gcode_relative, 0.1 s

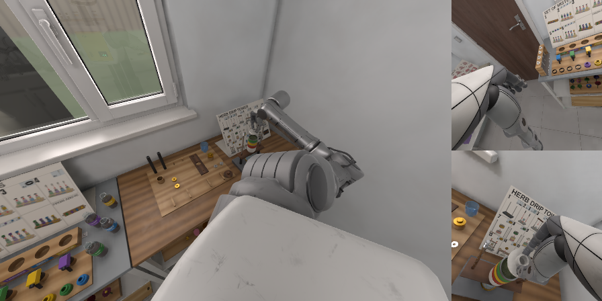R 216 -776 274, 1 0 -100, 74 -68 1, 12, tips 15 29 134, 17 65 136, 7 48 68, -11 47 60. L 451 510 373, 0 0 -100, -100 0 0, 104, tips 9 10 133, 25 -112 135, 6 -113 135, -11 -113 131. Base. Head -66 44. Camera 85 -76 774, 29 -66 -70, -91 -40 0

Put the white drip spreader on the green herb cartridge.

T1 G91 G1 X-0.2 Y0.0 Z-0.5 A0.0 B0.0 C0.0 S0.0
